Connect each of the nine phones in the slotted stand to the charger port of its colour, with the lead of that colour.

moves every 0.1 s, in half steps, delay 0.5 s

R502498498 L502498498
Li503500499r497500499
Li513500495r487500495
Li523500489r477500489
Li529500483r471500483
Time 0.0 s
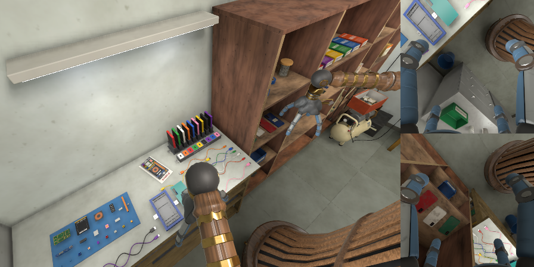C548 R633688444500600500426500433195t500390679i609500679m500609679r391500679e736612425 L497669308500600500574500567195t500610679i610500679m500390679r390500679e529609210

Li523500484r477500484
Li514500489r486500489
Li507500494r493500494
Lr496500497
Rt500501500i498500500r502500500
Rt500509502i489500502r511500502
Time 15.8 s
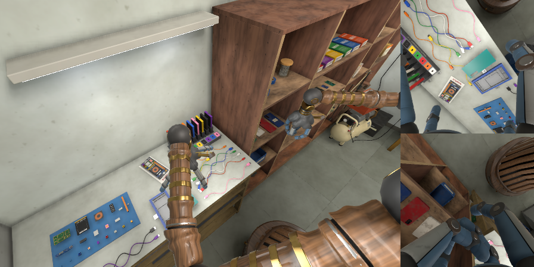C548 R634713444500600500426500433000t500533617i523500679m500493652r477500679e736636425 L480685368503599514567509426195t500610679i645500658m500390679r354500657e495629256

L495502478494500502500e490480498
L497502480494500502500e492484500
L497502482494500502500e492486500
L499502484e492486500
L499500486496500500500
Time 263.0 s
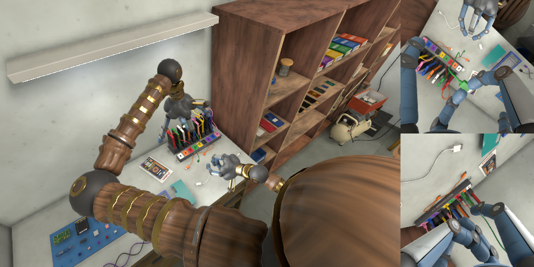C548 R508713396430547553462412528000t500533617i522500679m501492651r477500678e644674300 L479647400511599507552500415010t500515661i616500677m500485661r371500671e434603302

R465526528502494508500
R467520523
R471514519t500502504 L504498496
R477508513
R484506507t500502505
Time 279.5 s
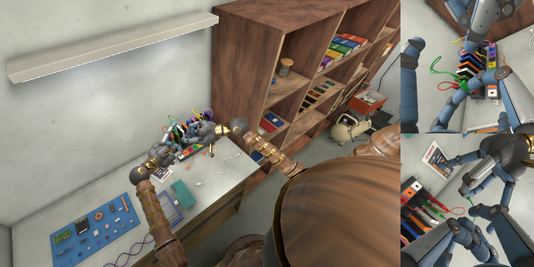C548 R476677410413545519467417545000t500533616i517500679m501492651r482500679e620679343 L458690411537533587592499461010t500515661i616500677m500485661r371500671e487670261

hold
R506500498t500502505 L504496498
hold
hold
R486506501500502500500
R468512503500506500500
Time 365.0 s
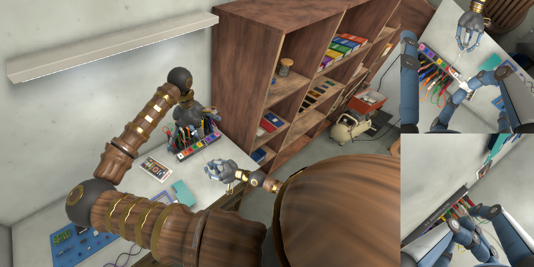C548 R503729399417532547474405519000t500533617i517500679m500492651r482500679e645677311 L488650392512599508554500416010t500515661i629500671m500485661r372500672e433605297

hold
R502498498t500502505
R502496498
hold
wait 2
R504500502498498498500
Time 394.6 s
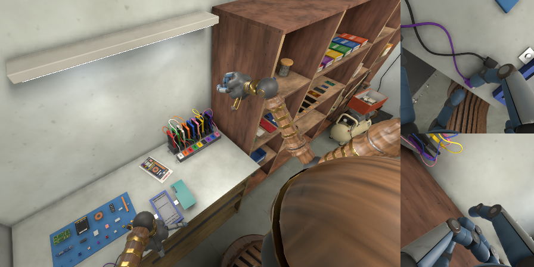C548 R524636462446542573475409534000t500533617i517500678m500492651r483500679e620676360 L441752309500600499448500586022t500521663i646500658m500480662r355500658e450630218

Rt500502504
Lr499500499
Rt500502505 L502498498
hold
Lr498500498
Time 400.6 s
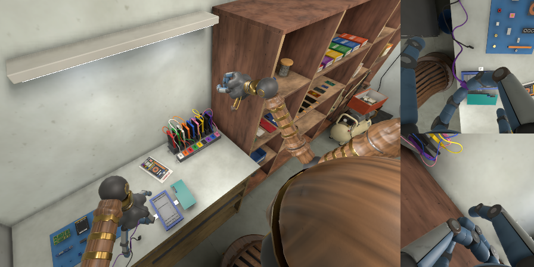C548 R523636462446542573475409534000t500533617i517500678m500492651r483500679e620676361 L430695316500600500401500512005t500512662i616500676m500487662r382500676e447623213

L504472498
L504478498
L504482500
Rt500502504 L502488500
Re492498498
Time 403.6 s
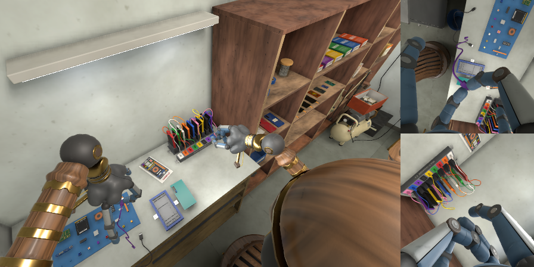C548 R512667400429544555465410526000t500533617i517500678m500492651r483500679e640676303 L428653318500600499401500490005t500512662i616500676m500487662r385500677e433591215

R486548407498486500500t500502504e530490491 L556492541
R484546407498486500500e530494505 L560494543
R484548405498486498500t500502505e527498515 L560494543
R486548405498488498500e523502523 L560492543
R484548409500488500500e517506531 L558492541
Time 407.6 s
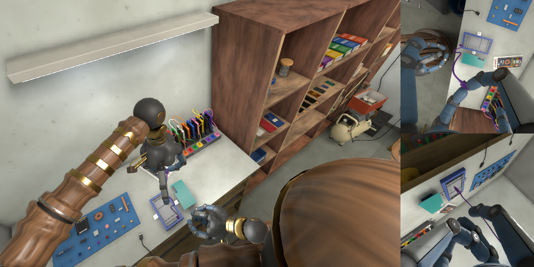C548 R484713323417547531456412517000t500533617i517500679m500492651r483500679e647676306 L463649345500600500401500490005t500512662i616500676m500487662r385500677e423587251

hold
hold
hold
hold
R494512500502502502500
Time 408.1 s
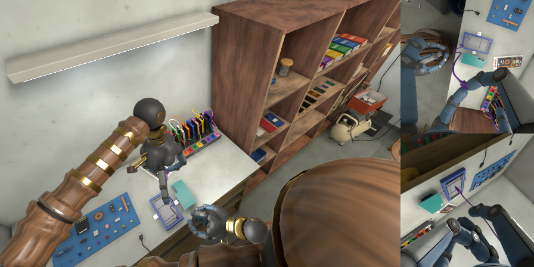C548 R484713323417547531456412517000t500533617i517500679m500492651r483500679e647676306 L463649345500600500401500490005t500512662i616500676m500487662r385500677e423587251

R486526501506506504500t500502504
R474540503508510506500
R466552502510512508500t500502505
R464552506510512508500
R466544508508508508500
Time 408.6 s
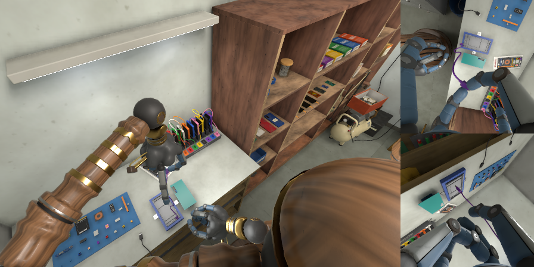C548 R484713323417547531456412517000t500533617i517500679m500492651r483500679e647676306 L463649345500600500401500490005t500512662i616500676m500487662r385500677e423587251

R469532513504504506500
R471522515
R473516515500500500500
R475512515
R481508513t500502504
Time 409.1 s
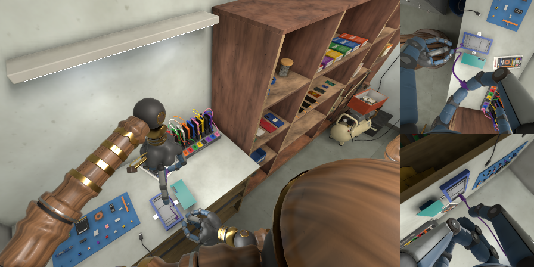C548 R476724325418539542463408514000t500533617i517500678m500492651r483500679e635678310 L463649345500600500401500490005t500512662i616500676m500487662r385500677e423587251

R488504509
R494500504t500502505
hold
hold
hold
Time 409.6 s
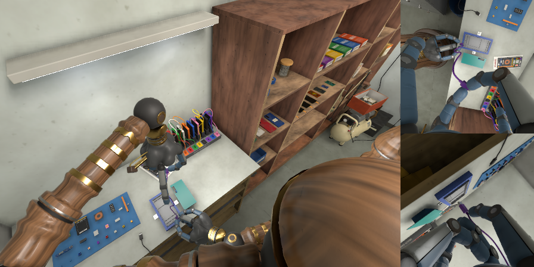C548 R467731329418535545466407512000t500533617i517500679m500492651r483500679e622680327 L463649346500600500401500490005t500512662i616500676m500487662r385500677e423587251

hold
hold
R504500500
R506500498t500502504
R506498498
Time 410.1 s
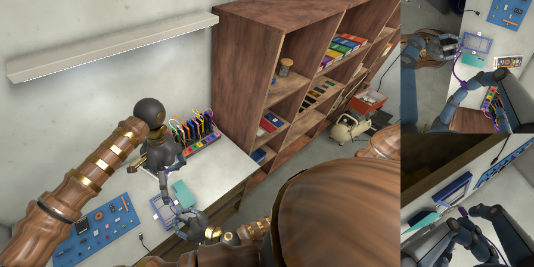C548 R465732330418536544466407512000t500533616i517500678m500492651r483500679e618680331 L463649345500600500401500490005t500512662i616500676m500487662r385500677e423587251

Rt500502505
hold
hold
Ri482500491r519500491
hold
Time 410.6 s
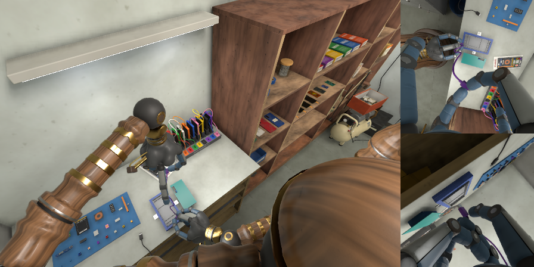C548 R465732330418536544466407512000t500533617i517500679m500492651r483500679e619680330 L463649345500600500401500490005t500512662i616500676m500487662r385500677e423587251

Ri482500491r517500491
Ri482500490r519501488
Rt500502504i482500489r520501486
hold
Rt500502505r521500486
hold
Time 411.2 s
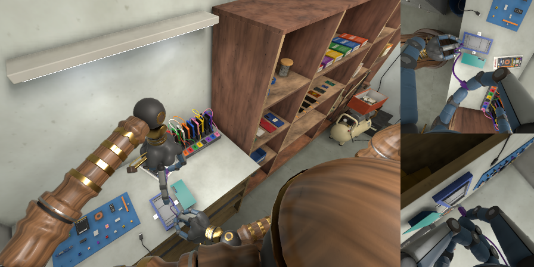C548 R465732330418536544466407512000t500533617i510500676m500492651r491500676e619680330 L463649345500600500401500490005t500512662i616500676m500487662r385500677e423587251

hold
R507496512498502500500 L504500504498496496500
R513494527498504498500 L503502512496490492500
R520492545498506498500 L503504520497482488500
R527490559496508498500 L503508526497474482500
R533486578494512498500 L503512532495468476500
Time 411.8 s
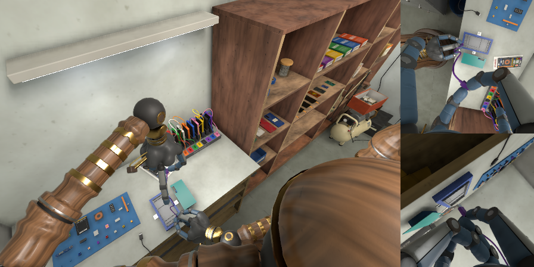C548 R465732330418536544466407512000t500533616i510500676m500492651r491500676e619680330 L463649345500600500401500490005t500512662i616500676m500487662r385500677e423587251

R536484590494514496500 L502512536493462472500
R538484596494514496500 L502512540493460472500
R538484596492514496500 L500514540493460472500e509536514
R540484596492516496500 L502514538493460472500
R540484596494516496500 L502514538493460470500
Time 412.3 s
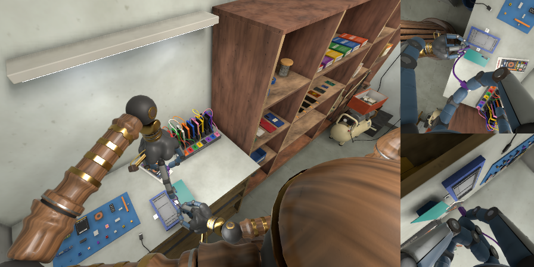C548 R469730342421539548464408517000t500533617i510500676m500492651r491500676e625680322 L464651350513599498404512474005t500512662i616500676m500487662r385500677e423591253

R538484596494514496500 L502514538493460470500
R538484596494514496500 L502514538493460472500
R538484596494516494500 L504514540495460472500e516540505
R538484596494514494500 L506516542495460472500
R538486596494512496500 L508520548493460472500
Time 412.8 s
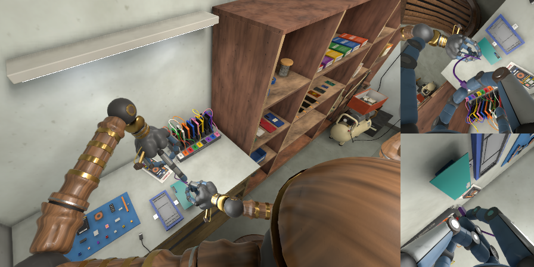C548 R479727368430546554463411528000t500533616i510500676m500492651r491500676e631679314 L464655362541591501428533439005t500512662i616500676m500487662r385500677e426601258

R538488596494512498500 L513522557493460470500
R538492596496510498500 L521528567493458470500
R540492598496508496500 L527532575493458470500e531552523
R540496598496508498500 L530536583493458470500e533552528
R540496596498506498500 L532536588493456470500e537556530
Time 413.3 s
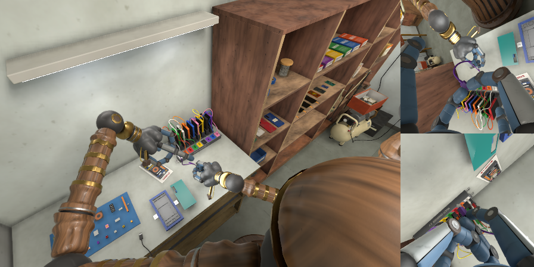C548 R488723393439553559463415537000t500533617i510500676m500492651r491500676e630679317 L465658372560579514463543418005t500512662i616500676m500487662r385500677e430613259

R540498596498506498500 L532538588495456470500e541558528
R538498596498506498500 L532536588495456472500
R534502594498504498500 L530538581493456472500
R528506587498504500500 L529540573493456470500
R518514581498504500500 L521542559495454470500
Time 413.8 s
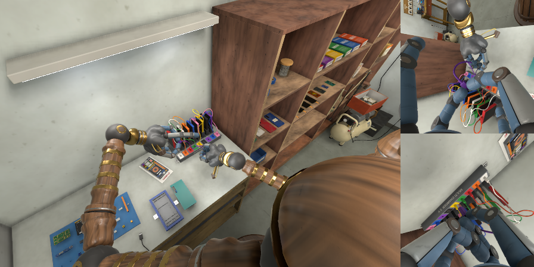C548 R499722422446557562464418544000t500533617i510500676m500492651r491500676e627680324 L471667395572558537515539409005t500512662i616500676m500487662r385500677e438627266

R513522573 L516544545495454470500e554556490
R503524558 L511540529495460474500
R498524544 L507534516495466478500
R499520530 L504524508497474484500
R499514520 L504516502498484490500
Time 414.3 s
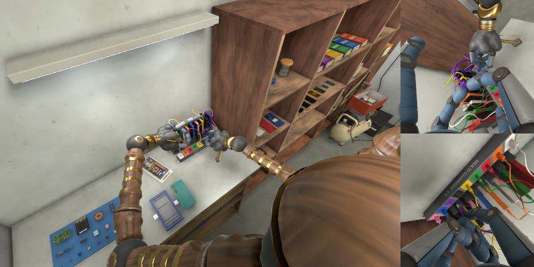C548 R507723448450559563465419548000t500533617i510500676m500492651r491500676e623680335 L477678419567541562559521422005t500512662i616500676m500487662r385500677e450643273

L502506500500492496500
R502500502
hold
L502498498500500500500
hold
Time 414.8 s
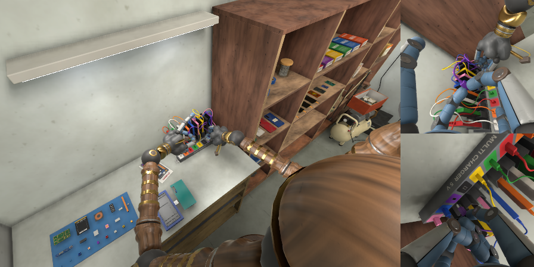C548 R507730462450559563465419548000t500533617i510500676m500492651r491500676e619679347 L478687426553531579583501444005t500512662i616500676m500487662r385500677e463655268

hold
R500498498
hold
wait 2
R504508498
R504518498
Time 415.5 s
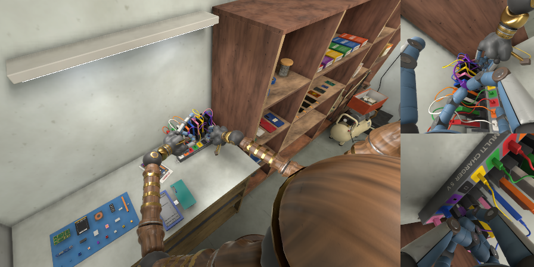C548 R506730463450559563465419548000t500533616i510500676m500492651r491500676e619678348 L478688426551530580584500446005t500512662i616500676m500487662r385500677e465657268

R504520500502500502500
R502512500
R504510498
R504510498
R504512498
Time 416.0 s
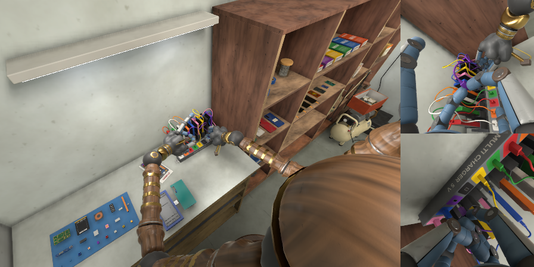C548 R506732463450559563465420548000t500533617i510500676m500492651r491500676e619678348 L478688426551530580584500446005t500512662i616500676m500487662r385500677e465657268

R502514498
hold
hold
R504508498
hold
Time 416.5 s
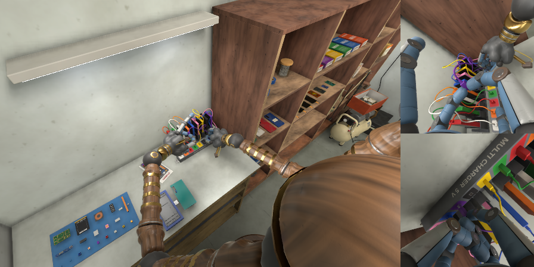C548 R506735463450558564466419547000t500533616i510502676m500492651r491501676e619678348 L478688426551530580584500446005t500512662i616500676m500487662r385500677e465657268

hold
R504512496
R506518496
R506520496
R506524496
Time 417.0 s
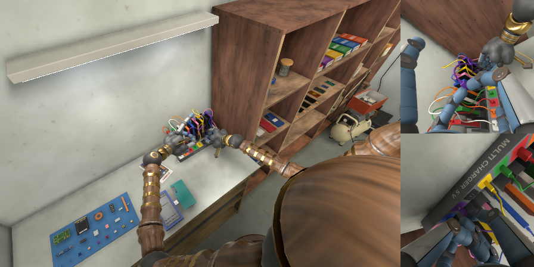C548 R506736463450558564466418547000t500533617i510504676m500492651r491504676e619678348 L478688426551530580584500446005t500512662i616500676m500487662r385500677e465657268

R506526496i483493489r520493487
R506526496t500502504
R504520496i483493489r520493487
Rt500502505
R504512498496500498500
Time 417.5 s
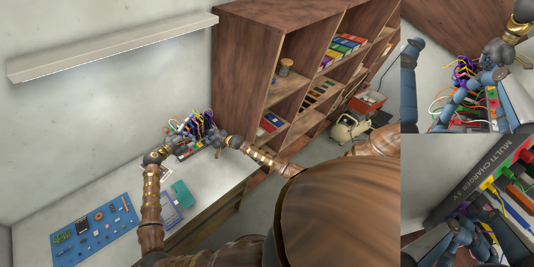C548 R507737462449557564466418546000t500533617i510507676m500492651r491507676e619678348 L478688426551530580584500446005t500512662i616500676m500487662r385500677e465657268

R502502500
R502496502
R502492500
R502494500
hold
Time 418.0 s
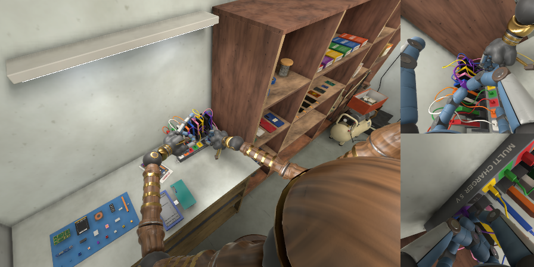C548 R507739462449557565467418546000t500533617i510508676m500492651r491508676e619678348 L478688426551530580584500446005t500512662i616500676m500487662r385500677e465657268

hold
hold
Ri504500499r498500499
Ri511500501r489500501
Ri511500501
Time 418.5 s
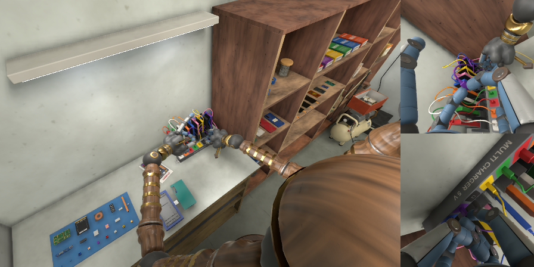C548 R507737463450558564466419547000t500533617i510502676m500492651r491502676e619678348 L478688426551530580584500446005t500512662i616500676m500487662r385500677e464657268

Ri511500500r489499501
Ri503499501r495499502
Ri498499501r498498503
Ri496499501r503497502
Rt500502504r507497501
Rr507497500
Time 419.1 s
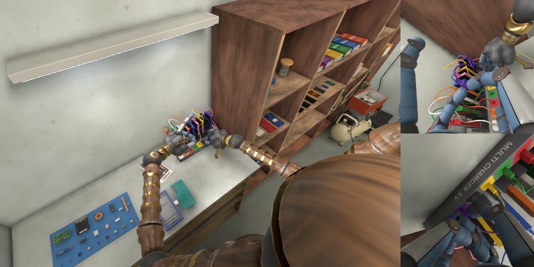C548 R507737462450559564466419548000t500533616i519502677m500492651r483502676e619678348 L478688426551530580584500446005t500512662i616500676m500487662r385500677e465657268

Rt500502505i499500500r504498500
Ri499500501r499500500
Ri499499501r496501500
R504496496
R511490488
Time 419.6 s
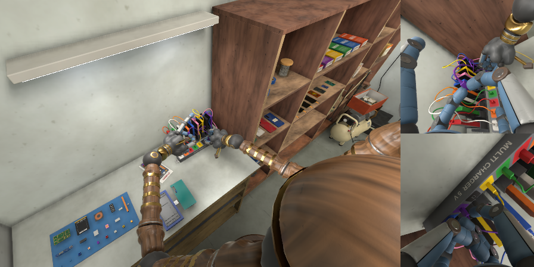C548 R507737462450559564466419548000t500533617i518501677m500492651r485499678e619678348 L478688426551530580584500446005t500512662i616500676m500487662r385500677e465657268

R517480479i500500501r498501501
R523466469
R528454461498498502500t500502504
R524440459496496506500
R516428461496492510500t500502505
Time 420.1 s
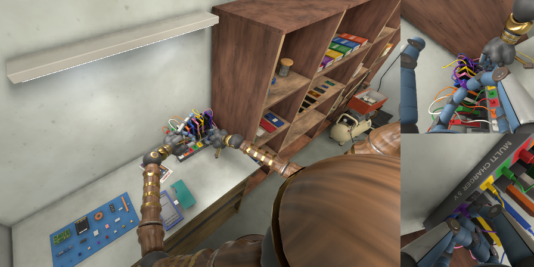C548 R507737462450559564466419548000t500533617i517500678m500492651r484499678e619678348 L478688426551530580584500446005t500512662i616500676m500487662r385500677e465657268

R510418464495490514500
R506412466495488516500 L504500502498500500500
R504410464493488518500 L514500509
R502408464493488518500 L525502517496504502500
R502408464493486518500 L543504528494508502500e484482541
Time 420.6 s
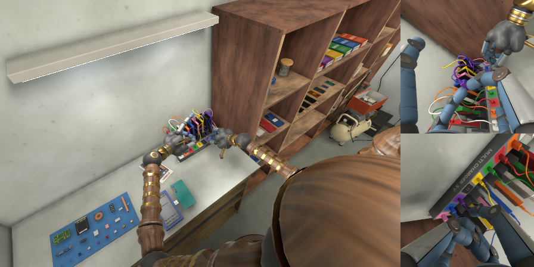C548 R513725452447559561467419549000t500533617i518500679m500492651r482500679e624680336 L478688426551530580584500446005t500512662i616500676m500487662r385500677e465657268

R504408466493486518500 L556504539492508502500e481478555
R504410466493486518500t500502504 L562506545492508502500e487478561
R503414468495488516500 L558506543492508502500
R501430474495490514500t500502505 L547504530494508502500
R501450478496492510500 L533502520496506500500
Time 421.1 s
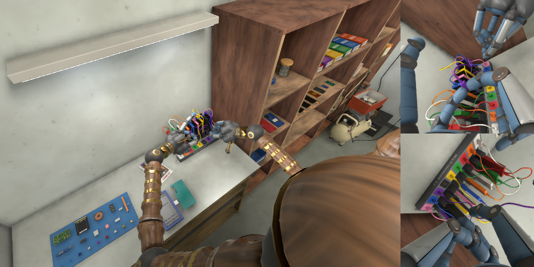C548 R513700442432553551473418550000t500533617i518500679m500492651r482500679e627680327 L481689429553532578583499444005t500512662i616500676m500487662r385500677e464656270

R501472488 L518498509498502500500
R500490496500498502500
hold
hold
hold
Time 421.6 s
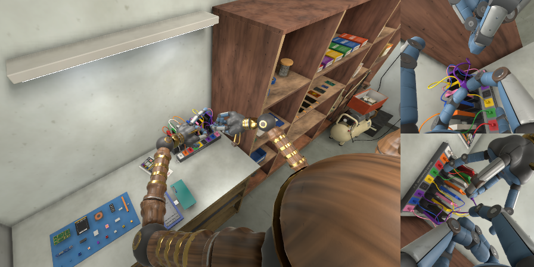C548 R513679433421546541479417553000t500533617i518500679m500492651r482500679e628680325 L495691439559538571578496438005t500512662i616500676m500487662r385500677e461650284

R490508506502504504500t500502504
R473518511502508508500
R461524516502508510500t500502505
R457526520504508508500
R461524520
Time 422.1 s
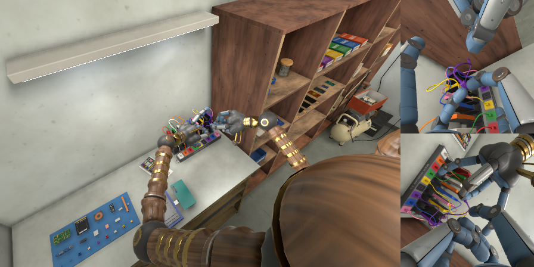C548 R513677432420545539480417553000t500533617i518500679m500492651r482500679e628680325 L496691440559538571578495437005t500512662i616500676m500487662r385500677e461650286

R467518519
R475512515
R484508509
R492502504
Rt500502504
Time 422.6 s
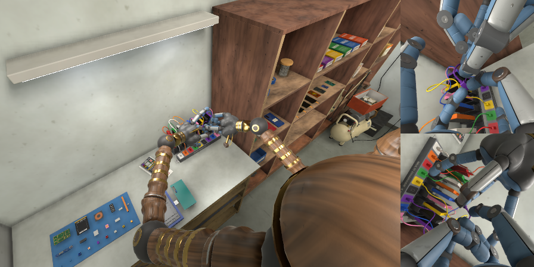C548 R504683437420539545488416552000t500533616i518500679m500492651r482500679e627680328 L496691440559538571578495438005t500512662i616500676m500487662r385500677e461650286

hold
Rt500502505
hold
Ri485500495r514500495
Ri481500490r519500490
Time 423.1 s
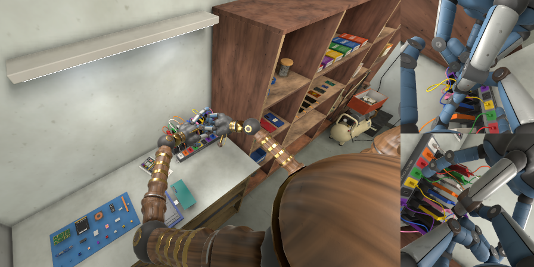C548 R498685440420539545488415552000t500533617i518500679m500492651r482500679e625680334 L497691440559538571578495438005t500512662i616500676m500487662r385500677e461650286

Ri482500490r519500490
Ri481500486r521500486
Ri479499485r521499485
Rt500502504
hold
Rt500502505i479500485
